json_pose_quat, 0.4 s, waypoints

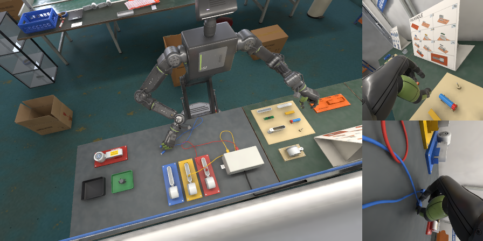R 401 -405 13, -10 -71 -70, 99 -17 3, 4, tips 14 32 124, 15 60 126, 6 44 71, -10 41 63, -21 40 57. L 452 494 160, 28 17 -95, -47 -83 -29, 16, tips 15 -25 124, 15 -69 125, 6 -43 74, -10 -40 66, -21 -39 60. Base. Camera 823 -314 1043, -49 6 -87, 24 97 -7
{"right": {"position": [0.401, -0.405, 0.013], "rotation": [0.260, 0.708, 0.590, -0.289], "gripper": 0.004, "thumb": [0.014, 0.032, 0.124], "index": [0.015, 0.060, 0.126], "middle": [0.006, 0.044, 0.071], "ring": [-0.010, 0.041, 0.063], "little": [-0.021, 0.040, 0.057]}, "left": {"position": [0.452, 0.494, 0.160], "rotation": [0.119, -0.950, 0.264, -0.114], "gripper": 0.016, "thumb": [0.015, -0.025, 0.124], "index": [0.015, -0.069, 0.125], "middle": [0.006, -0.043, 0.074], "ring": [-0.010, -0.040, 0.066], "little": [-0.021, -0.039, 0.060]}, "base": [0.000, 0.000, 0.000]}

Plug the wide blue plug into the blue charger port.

{"right": {"position": [0.399, -0.406, 0.012], "rotation": [0.253, 0.706, 0.594, -0.291], "gripper": 0.000, "thumb": [0.017, 0.051, 0.118], "index": [0.019, 0.040, 0.118], "middle": [0.006, 0.044, 0.067], "ring": [-0.010, 0.041, 0.059], "little": [-0.021, 0.041, 0.054]}, "left": {"position": [0.452, 0.493, 0.161], "rotation": [0.120, -0.950, 0.264, -0.113], "thumb": [0.015, -0.024, 0.124], "index": [0.015, -0.068, 0.125], "little": [-0.022, -0.039, 0.059]}}
